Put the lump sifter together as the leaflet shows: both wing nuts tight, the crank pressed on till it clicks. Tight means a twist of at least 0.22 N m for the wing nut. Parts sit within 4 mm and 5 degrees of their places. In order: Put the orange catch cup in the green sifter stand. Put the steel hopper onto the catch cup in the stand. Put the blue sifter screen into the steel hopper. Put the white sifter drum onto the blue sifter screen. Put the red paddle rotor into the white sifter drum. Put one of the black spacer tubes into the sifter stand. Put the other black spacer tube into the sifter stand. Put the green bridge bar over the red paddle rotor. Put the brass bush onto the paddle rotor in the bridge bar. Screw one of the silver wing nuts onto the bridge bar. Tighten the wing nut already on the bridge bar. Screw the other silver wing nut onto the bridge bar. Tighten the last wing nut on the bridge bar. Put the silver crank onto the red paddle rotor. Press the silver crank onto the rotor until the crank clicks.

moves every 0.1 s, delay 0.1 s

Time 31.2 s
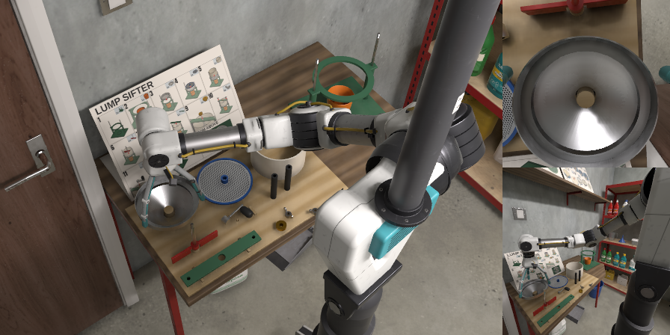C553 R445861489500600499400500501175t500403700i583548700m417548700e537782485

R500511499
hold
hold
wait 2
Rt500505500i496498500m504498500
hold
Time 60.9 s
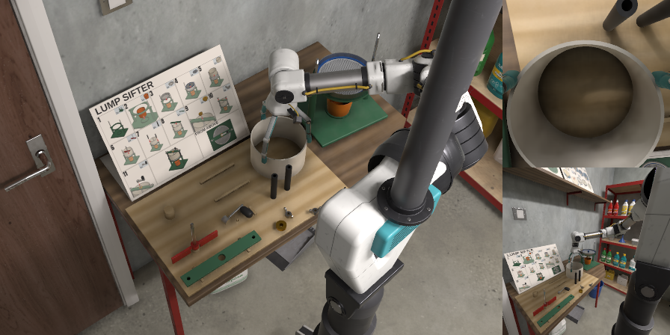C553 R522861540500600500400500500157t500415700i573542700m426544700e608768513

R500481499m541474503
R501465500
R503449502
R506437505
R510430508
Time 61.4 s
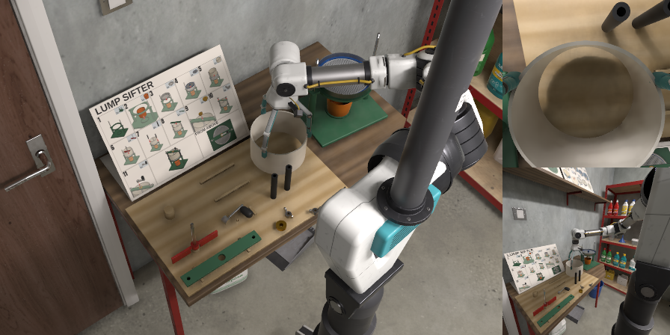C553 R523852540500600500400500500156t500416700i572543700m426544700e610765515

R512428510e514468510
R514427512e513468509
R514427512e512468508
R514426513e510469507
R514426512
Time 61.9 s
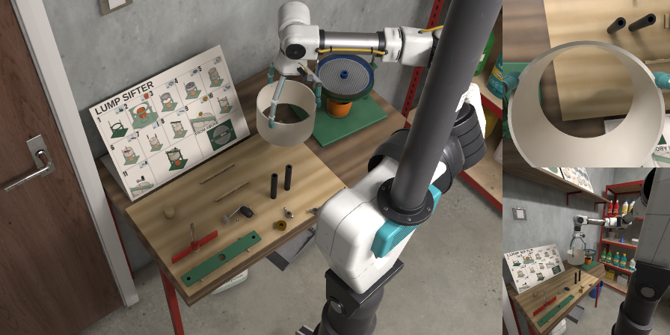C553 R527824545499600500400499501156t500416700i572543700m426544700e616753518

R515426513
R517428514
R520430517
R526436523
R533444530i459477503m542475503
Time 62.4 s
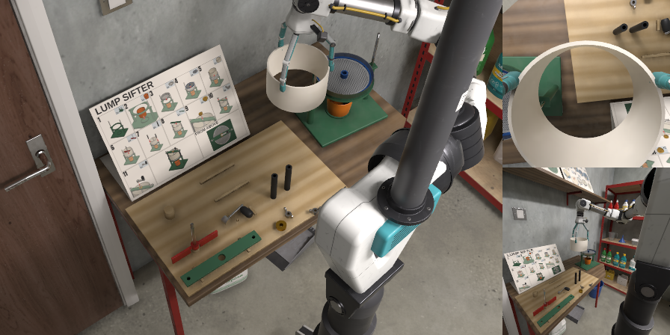C553 R534796551499600500400499500156t500416700i572543700m426544700e619742520

R541456538e518473498
R547468543e521475496
R551482547e520481495
R552495548e518490494
R551510547
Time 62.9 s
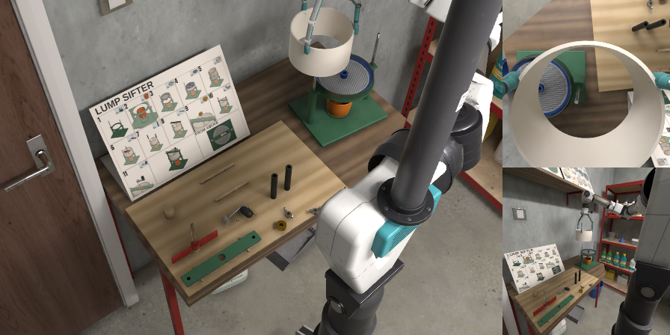C553 R550779567500600499400500500156t500416700i572543700m426544700e625732520

R547525543
R539541535
R530554526
R520561517
R511562508
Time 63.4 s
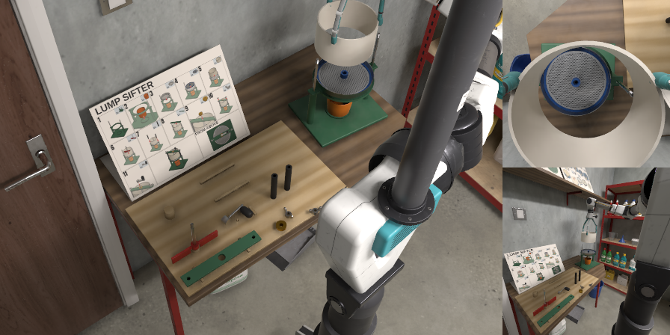C553 R569793585500600499400500500156t500416700i572543700m426544700e631734517

R505554502
R501541499
R500526498
hold
R500504498
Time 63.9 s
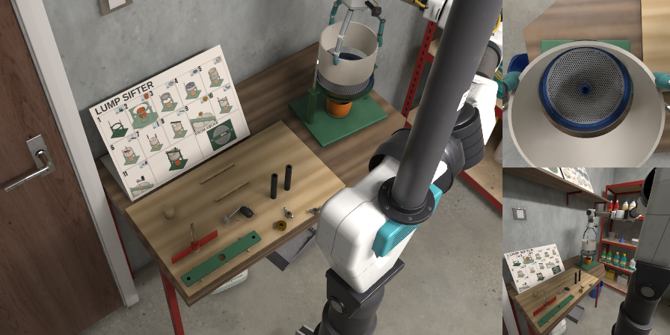C553 R571811586500600499400500500156t500416700i572543700m426544700e632739516

hold
Rt501529503i459477503m542476503
hold
R500499498
R501505498t501528504i460478504
R502512498500501501500
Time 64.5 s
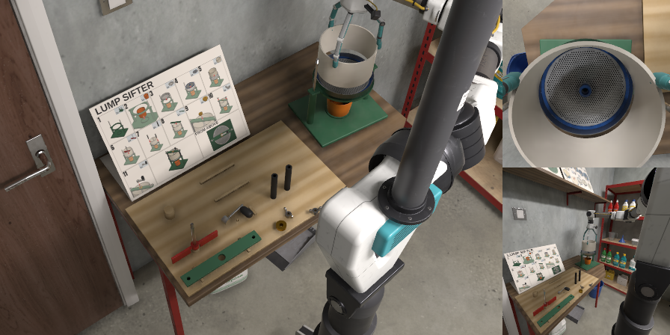C553 R571813586500600500400500500156t500417700i572543700m426544700e632739516

R502517498t501528503i459477503
R502517498t501528504i458477503
R501514497
R500511498
hold
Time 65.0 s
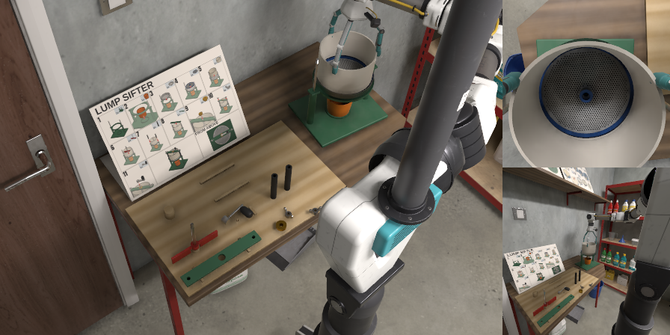C553 R572820586499600500400499501156t500417700i572544700m426545700e632741515

hold
R500499498t501528504
Rt501528504
Rt501528504
Rt501528504
R500498498t501514503i479489504m521488504
Rt500501500i500500501m500500501
Rt500499500i501500500m499500500
Rt500499500i501501500m499500500
Rt500498500i501500500m499500500
Rt500498500i502501500m498501500
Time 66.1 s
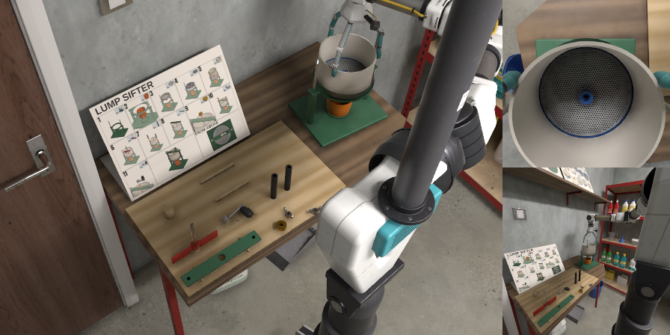C553 R572821586499600500400499501163t500413699i575545700m423546700e632741515

Rt500491500i507503500m494503500
Rt500492500i506502500m495502500
Rt500495500m497500500
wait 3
R500492498
R500481498
R500471498
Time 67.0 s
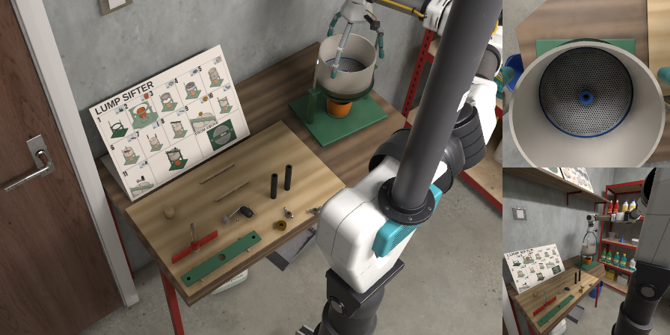C553 R572821586499600500400499501175t500405699i581547700m418547700e632741515

R500466498
R499471498
R499481499
hold
R500496498
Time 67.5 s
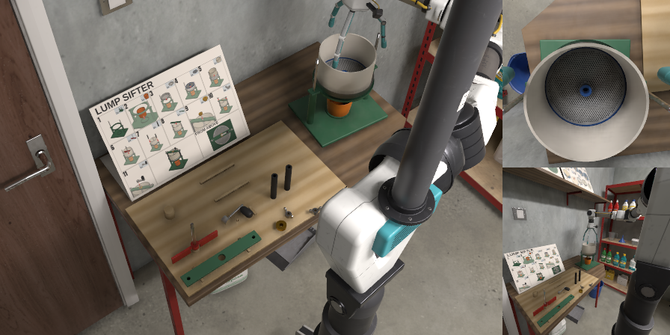C553 R572811586499600500400499501175t500405699i581547700m418547700e633739515

hold
hold
R498488495502500500500t500503500i499499499m502498500
R494478491503500500500t500509500i494496499m507496500
R485475480507500501500t500512500i491494500m510494500
R476481468510500502500t500512500i490494500m510494500
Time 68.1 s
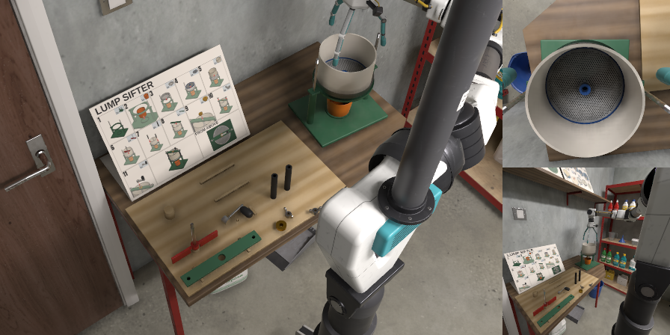C553 R571808586499600501400499501168t500410700i579546700m421545700e634738515

R467491455514500503500t500512500i490494500m510494500
R460499446517500504500t500512500i490494500m510494500
R456504441519500506500t500512500i490494500m510494500
R454506438520499508500t500512500i490494500m510494500
R455507438517499510500t500512500i490494500m510494500
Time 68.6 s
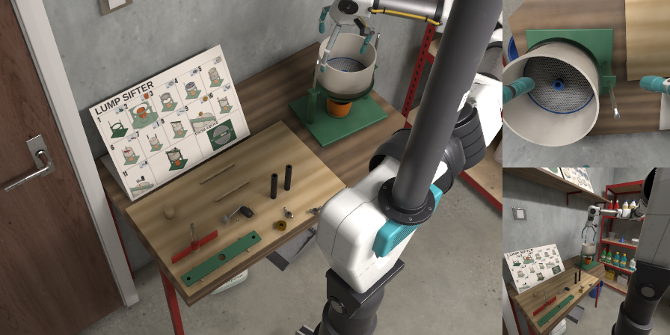C553 R558804571496598521400495501128t500431700i562536700m438535700e642736511

R454509438514498510500t500512500i490494500m510494500
R454509441509499510500t500512500i490494500m510494500e495514501
R454511443504498508500t500512500i490494500m510494500e485518506
R454510445498499506500t500512500i489494500m510494500
R454511446493499504500t500512500i489494500m510494500
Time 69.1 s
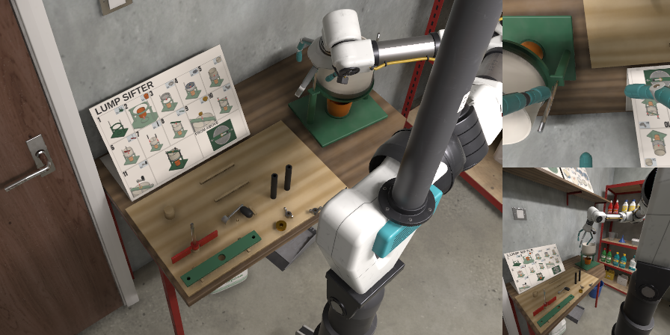C553 R537808546483591539402482497087t500452700i545525700m456525700e639743511

R454511446490499502500t500512500i489494500m511494500
R454512446490498501500t500512500i489494500m511494500
R454512446491498501500t500512500i489494500m511494500
R454513445492498502500t500512500i489494500m511494500
R455513445493499503500t500506500i489494500m511494500e455527503
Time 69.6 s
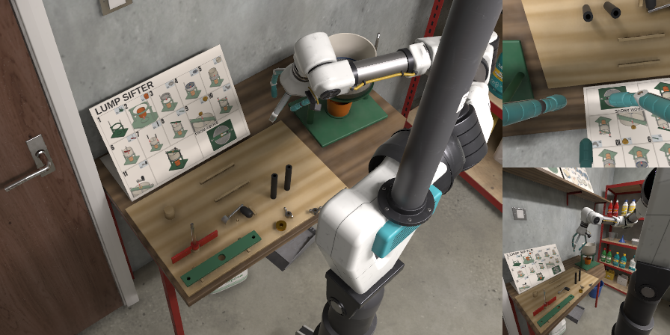C553 R520813527479594529402479498052t500470700i529517700m471517700e625753515

R455513445494499504500t500504500i495497500m505497500
R455512445495499504500i499500500m501500500
R455513445496499504500t500506498i495497498m505497498
R454513445495499503500t500501500i498499500m502499500
R454513446494499501500
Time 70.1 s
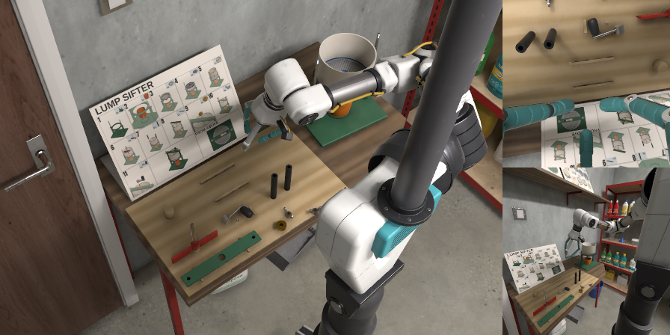C553 R499819502474595520403474498028t500481699i518511699m482510699e600768515

R453512446493499498500
R453512446492499495500e435517487
R452511446491499491500e429512484
R452512446491499488500e425508480
R452513446492500486500e423503476
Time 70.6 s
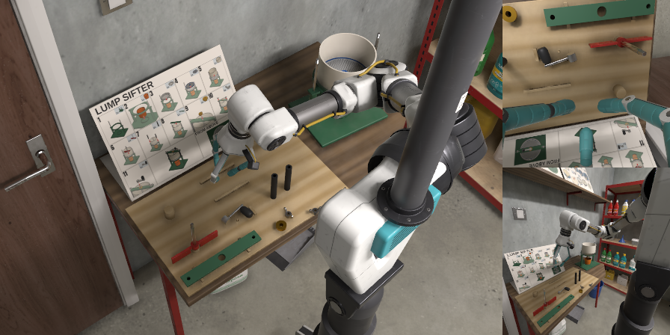C553 R482824483478597511402478500030t500479700i518511700m482511700e579775511

R454516449493500486500e425492478
R463523459495500487500e439490480
R473531470496500489500
R485532483
R494527492499500497500
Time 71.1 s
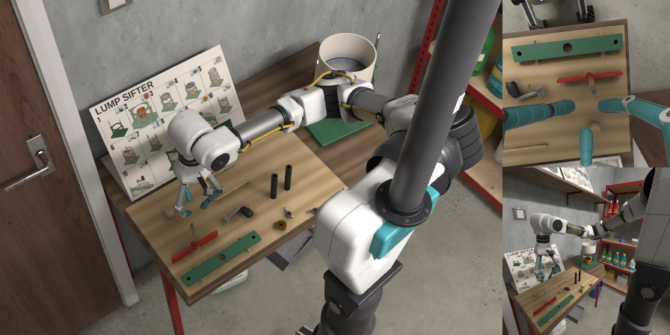C553 R465834463499600501400499501030t500479700i518511700m482511700e548774500

R499517497
hold
hold
R500500499500500500500
hold
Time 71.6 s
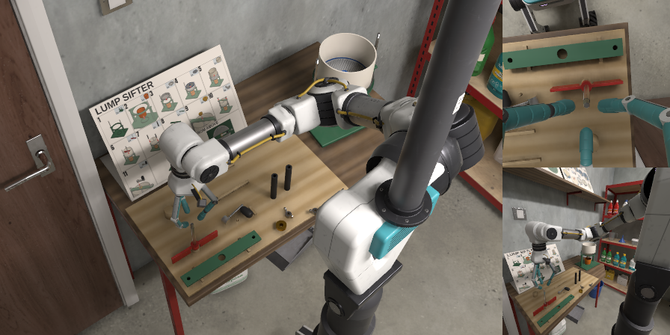C553 R464840462500600500400500501030t500479700i518511700m482511700e548776499

hold
R500509498
R500519498
R500529498
R499530498
R499528499
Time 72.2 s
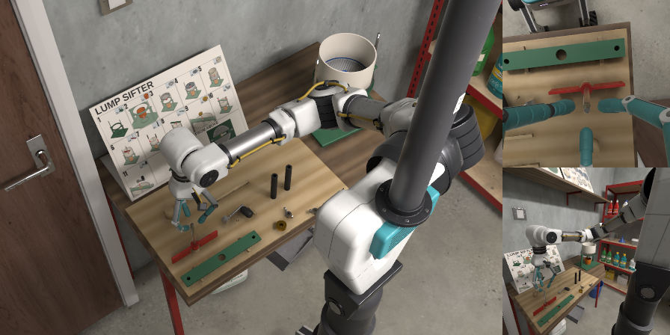C553 R464845462500600500400500501030t500479700i518511700m482511700e548778498

R500524498
R500515499
hold
hold
hold
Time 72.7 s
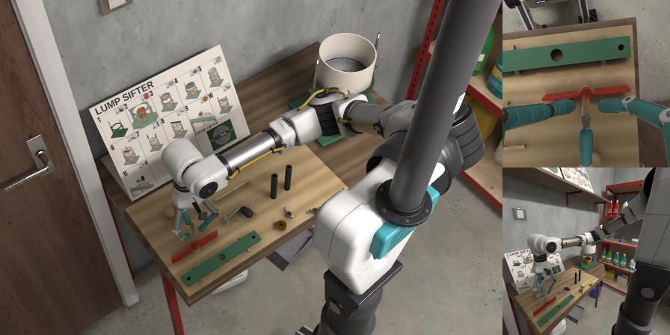C553 R464854462500600500400500501030t500479700i518511700m482511700e549781496

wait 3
R500500499
hold
hold
Rt500505500i496497500m505497500
hold
Rt500505500i495497500m505497500
Rt500505500i495498500m505497500
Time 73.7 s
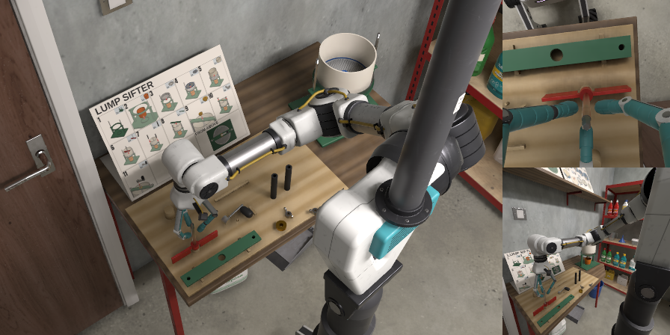C553 R464855462500600500400500501020t500484700i515508700m486508700e550781496

Rt500505500i495498500m505497500
Rt500505500i495497500m505497500
Rt500502499i498499499m502499499
Rt500506498i493495497m507496497
Rt500512496i486492494m514492494
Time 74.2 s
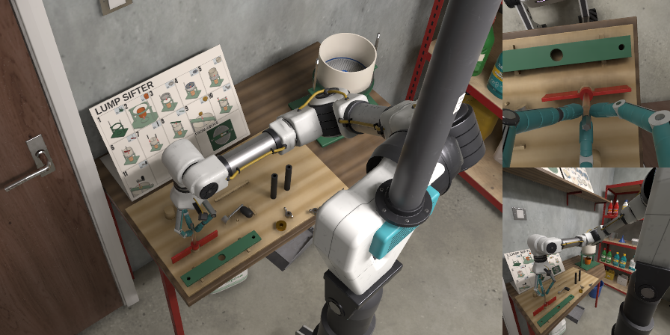C553 R464855462500600500400500501007t500490699i509506699m492505699e550781496

Rt500516494i480488491m520488491
R500493499
R500483499
R500472499
R501463500
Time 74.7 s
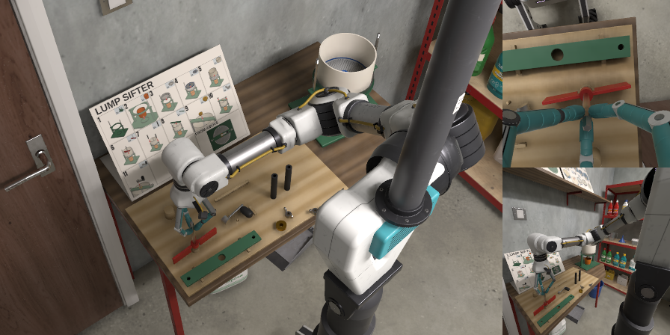C553 R464851462500600500400500501004t500492698i508505699m493504699e549780497

R506458506
R515456517e512481522
R526459529e525480528
R534463539500501500500e536480531
R540468545
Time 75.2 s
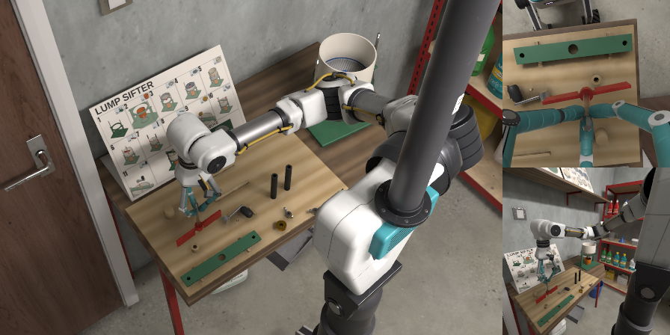C553 R469836468499600500400499501004t500492698i508505699m493504699e552775502

R542470548
R543471549500501499500
R543471549500502499500
R543472549
R542472549
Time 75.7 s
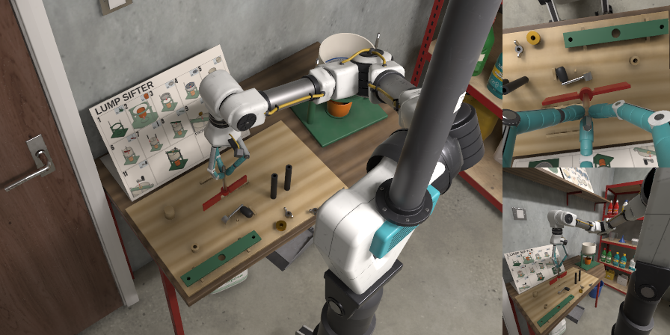C553 R488824490499600500400499503004t500492698i508505699m493504699e576766515

R542471549500501499500
R542471549500501499500
R543471549500502499500
R543471549
R543471549
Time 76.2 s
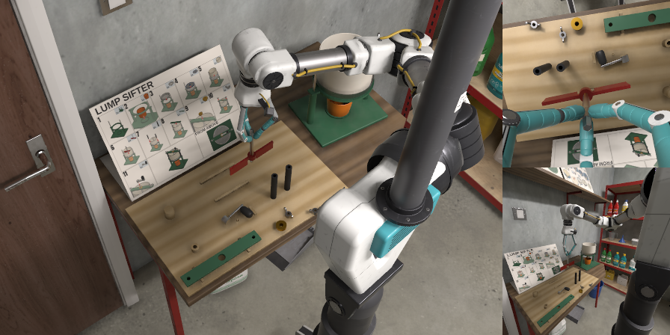C553 R506813511500600500400500505004t500492698i508505699m493504699e596756521

R542471549500502500500i480489491
R542471549e545472502
R542471548501502499500
R543471548
R543471548501502499500
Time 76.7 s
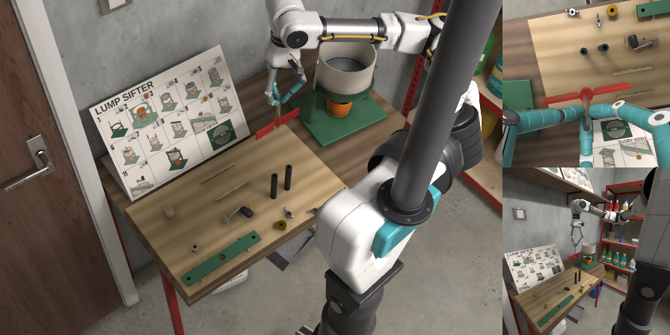C553 R522803529500600500400500507004t500492698i508505699m493504699e610748521

R543471549
R543472549
R543473550500501500500
R543474550
R544475550500502500500
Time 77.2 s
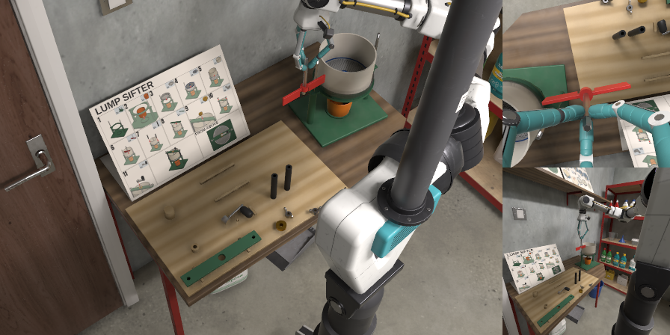C553 R539792550500600500400500509004t500492698i508505699m493504699e623739520

R544477550
R544478551501502499500
R545481551e508489498
R544485550501501499500e506491498
R543489549501501500500e502493500
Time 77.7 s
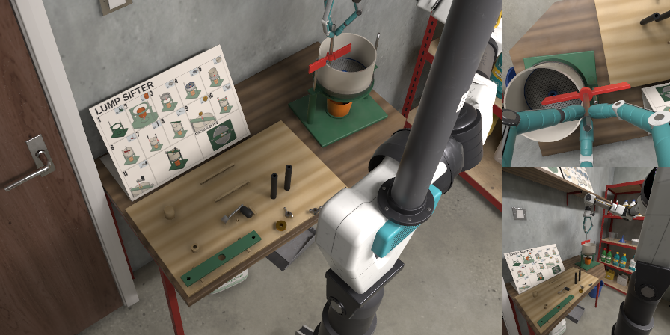C553 R560783573500600499401500511004t500492698i508505699m493504699e629734518

R538498542501501500500e501496500
R530511532
R519520520
R510524509
R504519503
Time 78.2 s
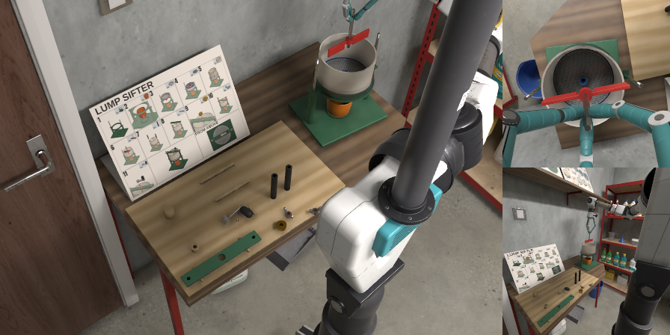C553 R571788586500600499401500512004t500492698i508505699m493504699e630733517

R501511499
hold
hold
hold
hold
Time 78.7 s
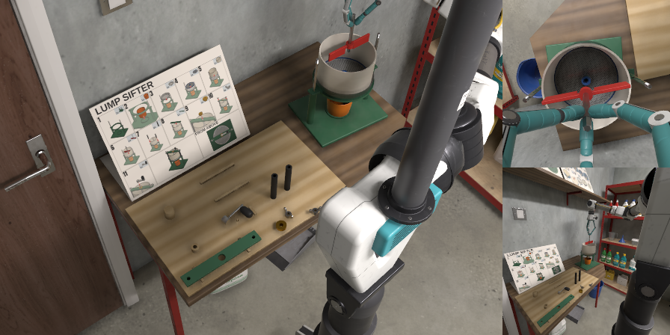C553 R571791587500600500401500512004t500492698i508505699m493504699e630734517

hold
hold
R499497497
hold
hold
